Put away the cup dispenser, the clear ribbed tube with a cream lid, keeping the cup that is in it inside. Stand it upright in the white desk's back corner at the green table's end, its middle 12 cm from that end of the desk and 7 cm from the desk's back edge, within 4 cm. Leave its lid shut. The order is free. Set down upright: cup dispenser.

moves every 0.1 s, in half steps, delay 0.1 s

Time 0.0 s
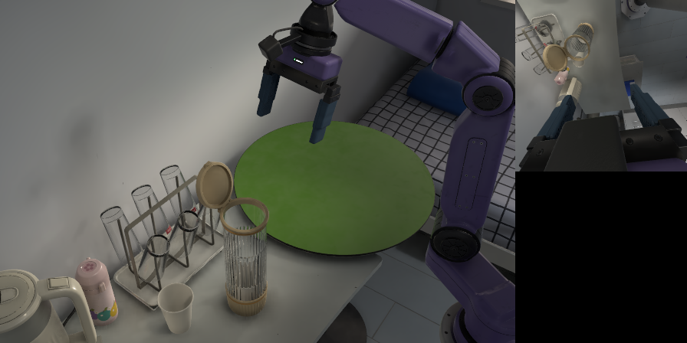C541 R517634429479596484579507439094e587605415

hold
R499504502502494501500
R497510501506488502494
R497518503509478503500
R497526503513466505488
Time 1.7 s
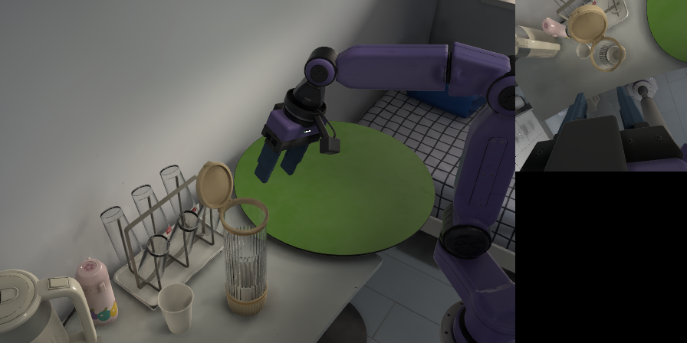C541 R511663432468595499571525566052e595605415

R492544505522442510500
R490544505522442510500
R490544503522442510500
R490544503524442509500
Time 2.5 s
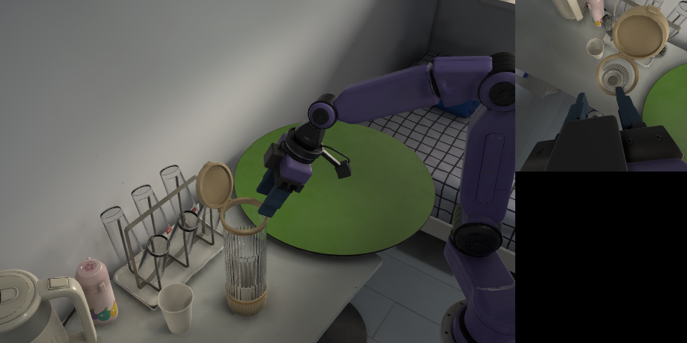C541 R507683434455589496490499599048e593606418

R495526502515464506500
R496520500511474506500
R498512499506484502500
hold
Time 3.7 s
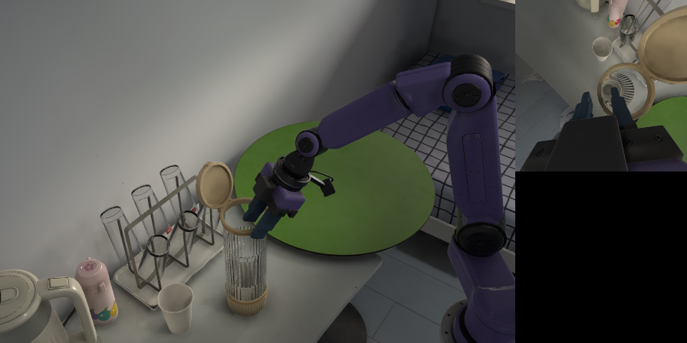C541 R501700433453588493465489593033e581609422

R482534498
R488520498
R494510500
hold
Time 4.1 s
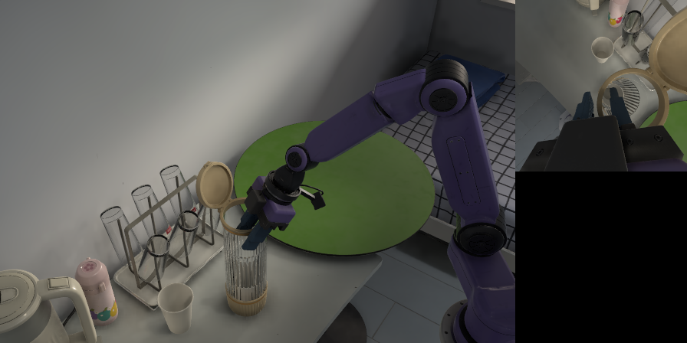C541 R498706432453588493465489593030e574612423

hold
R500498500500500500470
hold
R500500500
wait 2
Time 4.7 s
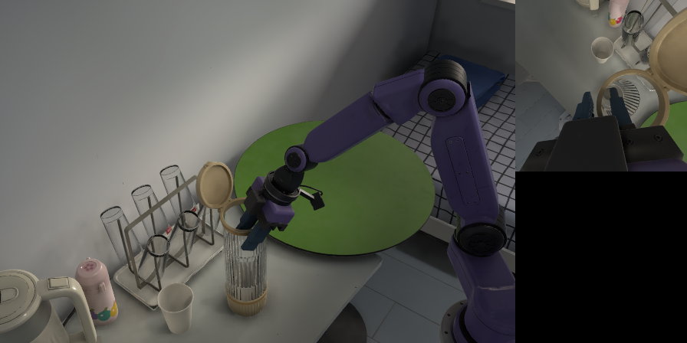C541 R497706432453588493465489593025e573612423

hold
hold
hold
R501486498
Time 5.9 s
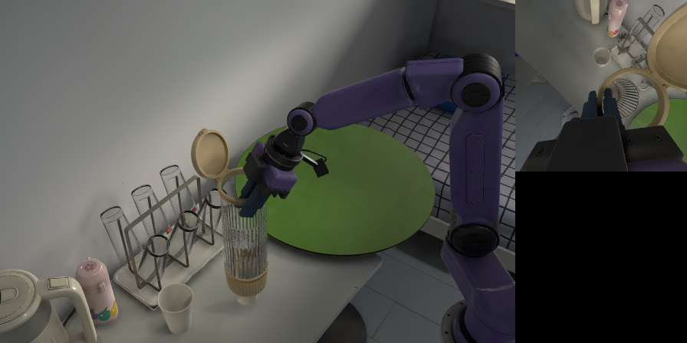C541 R498684432453588493465489593013e584607420

hold
R500498500
hold
hold
R500490513502506501500
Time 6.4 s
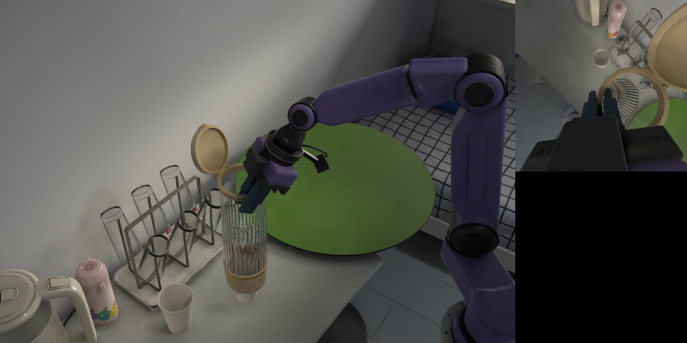C541 R498682432453588493465489593013e585607419

R500480528502512501500e510502508
R502472546502520501500
R503468561499526502500
R503470573499532502500
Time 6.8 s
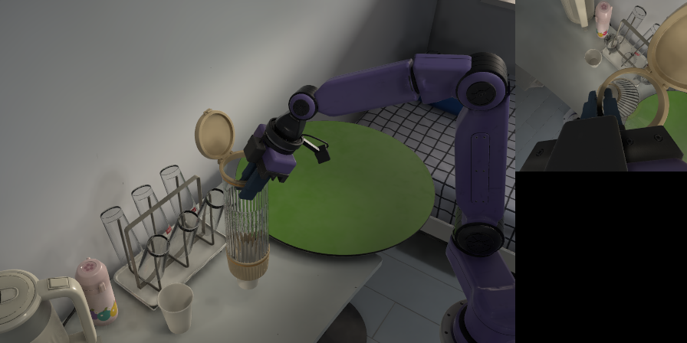C541 R498678439452588499476489596013e586607420

R505476585502536501500
R505484589502536501500
R505492589501536503500
R506498588502538501500
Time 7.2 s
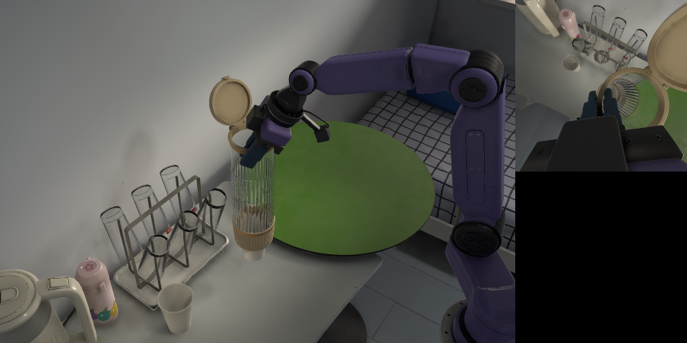C541 R499674458453588511502489599013e585608423

R504500587502538501500
R504498587502536501500
R502498586500536500500
R493500583500536500500
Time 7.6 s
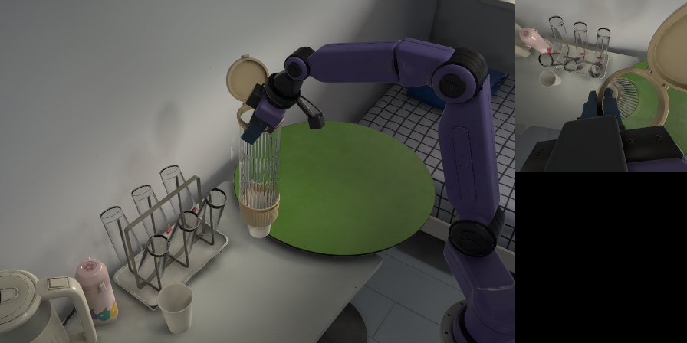C541 R500674477458588524530489595013e580609428

R481500576502536501500
R465500566502536501500
R449502558502534501500
R438504554502532501500
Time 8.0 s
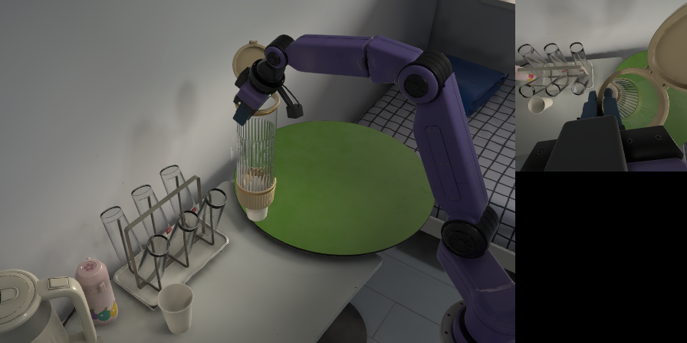C541 R494674493466588534555489583013e570614434

R432504552502532501500
R430508547502528501500
R431516543502524501500
R437526539502518501500
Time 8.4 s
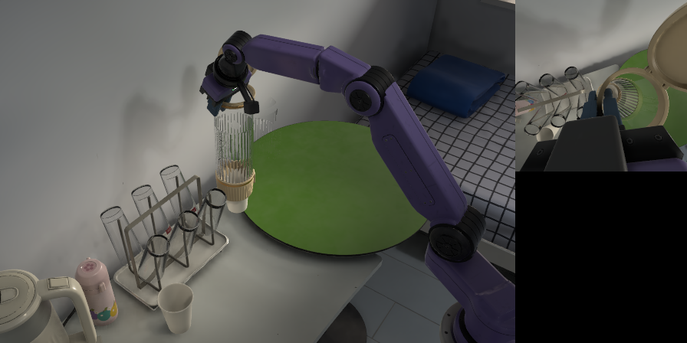C541 R479676504475588540572489568013e551625441

R443534532502510501500
R454544526504504501500
R466552517502502501500
R479558511
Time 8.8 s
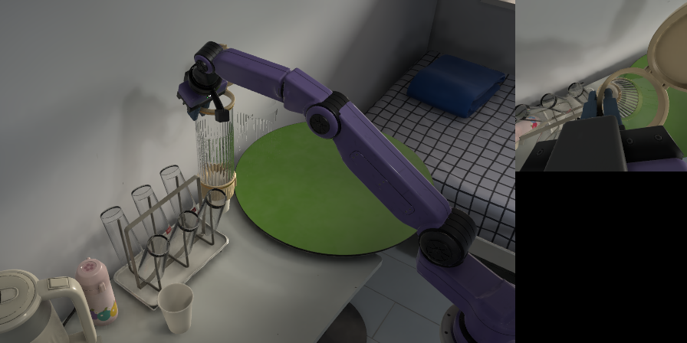C541 R468686510478588543577489563013e536640446

R489560507
R495560502e499520508
R499556497
R503546499
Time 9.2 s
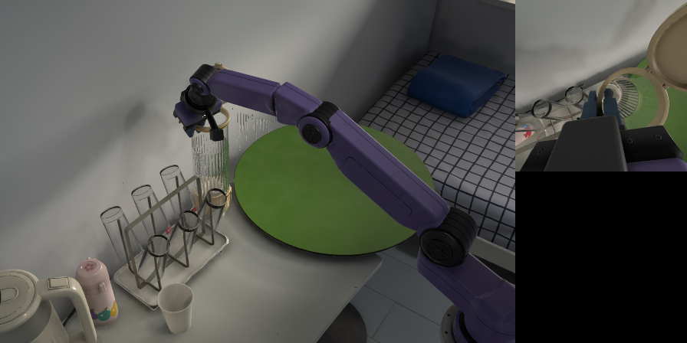C541 R465699512478588543577489563013e533647448

R501534498
R500522500
R500514500501500498526
R502506501
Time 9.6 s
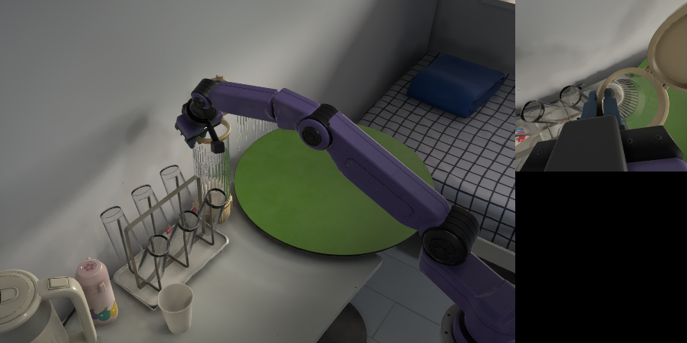C541 R465706512478588543577489563013e533649449

hold
hold
hold
hold
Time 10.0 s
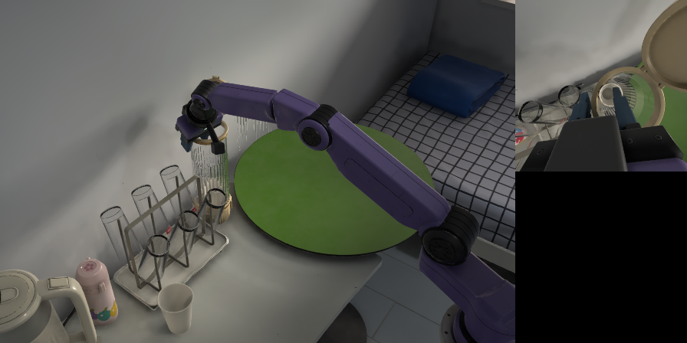C541 R466706512478588543577488562039e533649449

hold
hold
hold
hold
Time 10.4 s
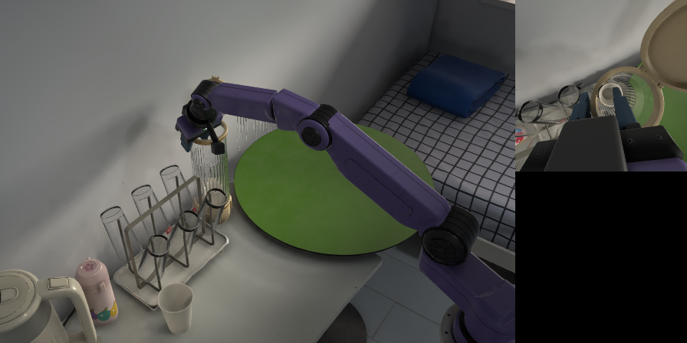C541 R466706512478588543577488563039e533649449

hold
R503486492
R508468484
R513450477
R518440475500500500496
R526438482501498503500
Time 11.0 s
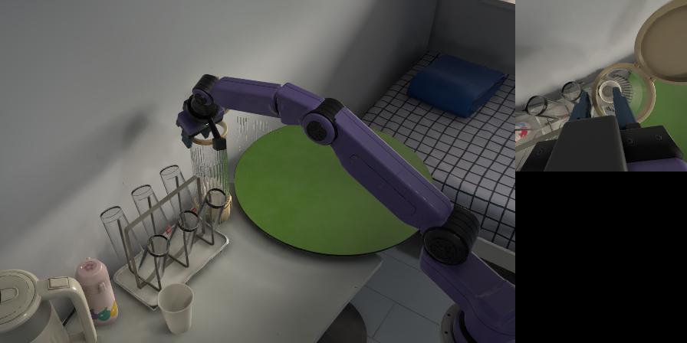C541 R467700509478588543577488562039e535643447

R538444501502496505487
R550454527503492510500
R557464549504488512482
R566470563505486515500
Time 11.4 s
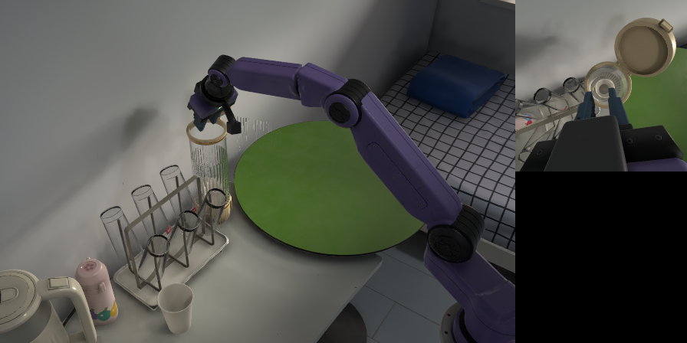C541 R474689508475586544576490564026e545632445

R568474565505486515492
R566474569507486515500
R561478567507486515495
R543490567506488513500
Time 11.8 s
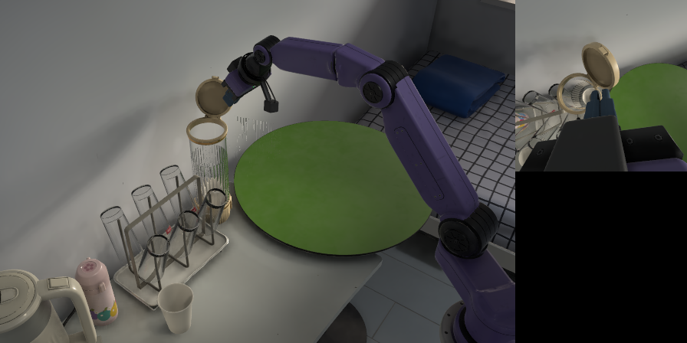C541 R489682523459580544569496572006e560627451

R520504567504490512500
R495518566503492510500e500556551
R475530561504494508500
R459534547502494505500
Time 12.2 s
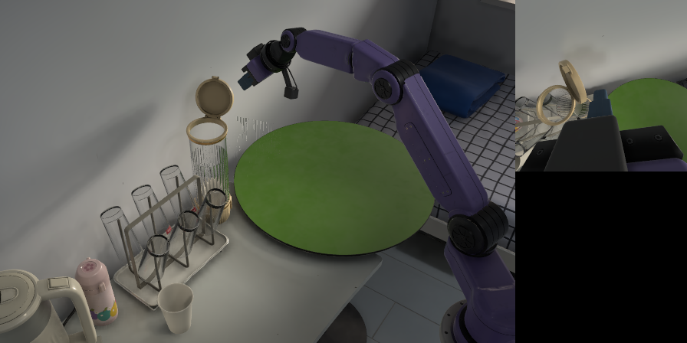C541 R495682538449574543563499577000e566634461

R457528531502496505500
R461514507
R466498488
R476484472
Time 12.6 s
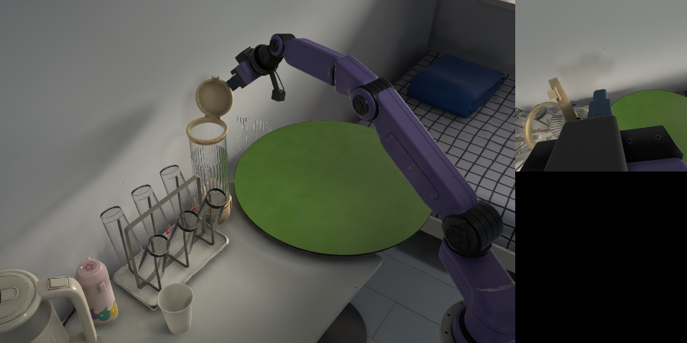C541 R486688545445572542561500579000e559646467

R486476463
R491474456
R488476451
R486482450
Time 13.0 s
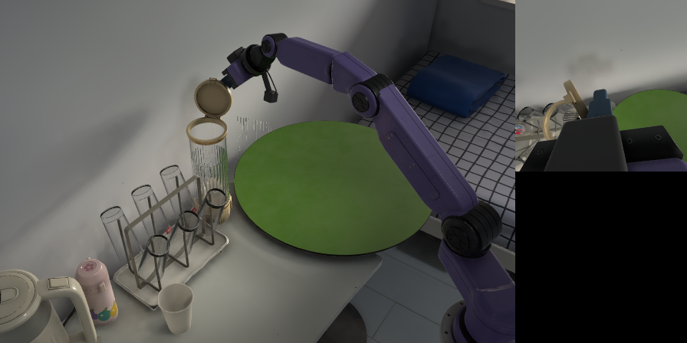C541 R482683537445572542561500579000e558640462

R485488450499500497500
R483496449496500494500
R481504448493500491500
R480512450488500485500
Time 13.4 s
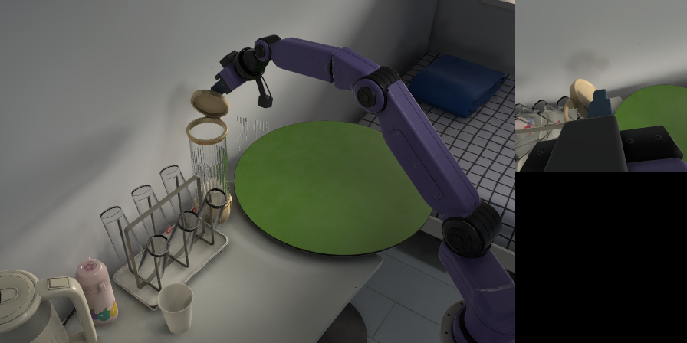C541 R479680526446573542561500579000e557633455

R481518454487500483500
R478526462490500488500
R476530468494500493500
R479532475497500497500
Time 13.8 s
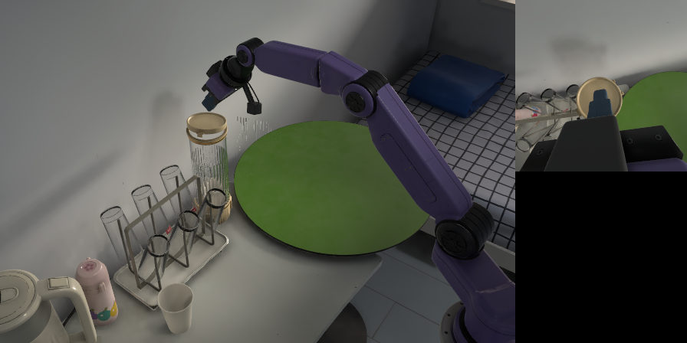C541 R474684516454582535561500579000e551633452

R484532481
R490530488
R494528493
R498522499e500512504
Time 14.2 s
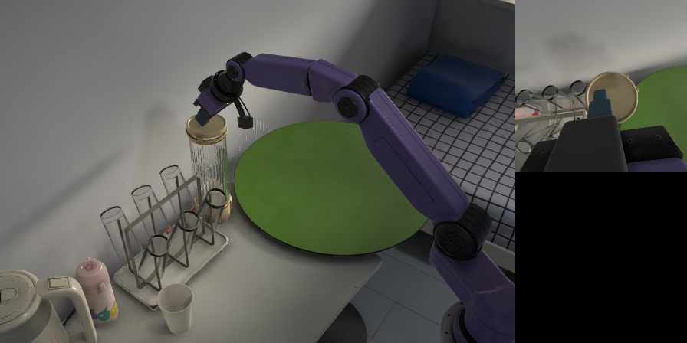C541 R471691512455583534561500579000e548635450

R500516500
R502514501
hold
R502510501499500497500
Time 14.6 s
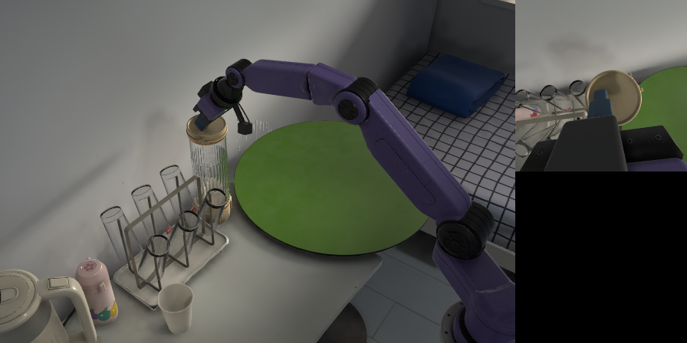C541 R470693511455582535561500579000e549636451

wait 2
R505500498498500499510
R508488495498500499518
R514470490
R521458482501500498540
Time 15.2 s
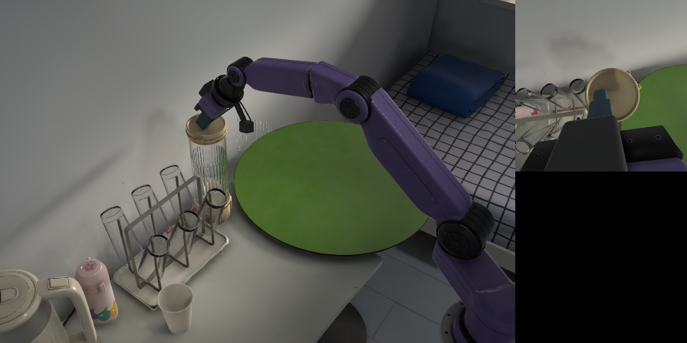C541 R471692511455583534561500579000e549635451

R532454476500500500540
R539454470500500500540
R541458468500500500539
R541464468500500500532
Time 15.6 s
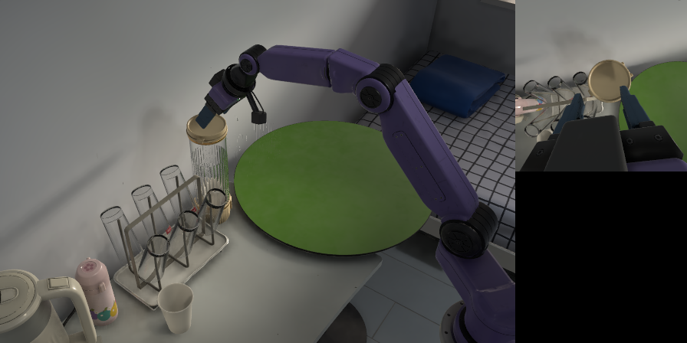C541 R479682505456583534561500579076e556626446

R535472475
R523482483
R512492492
R503498497
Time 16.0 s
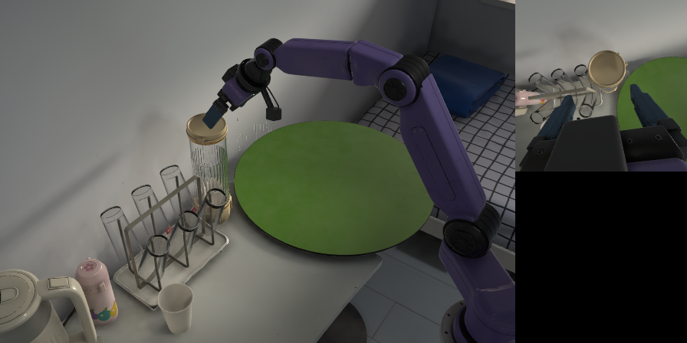C541 R485677500455583534561500579094e564619441

hold
hold
hold
hold
